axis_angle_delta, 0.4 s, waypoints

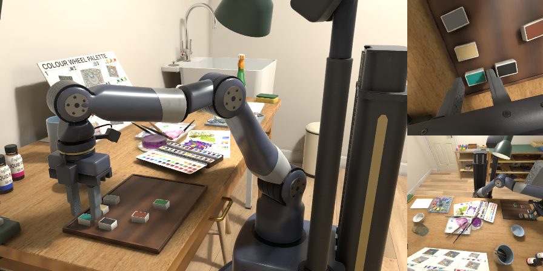R 383 462 35, -1 -1 -100, -100 1 1, 37. Base. Camera -57 970 402, 33 -89 -32, -94 -35 -1

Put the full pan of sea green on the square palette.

position: -0.1 0.0 -1.0; rotation: 0.83 -0.55 -0.11 0.1
base: 0.0 0.0 0.0
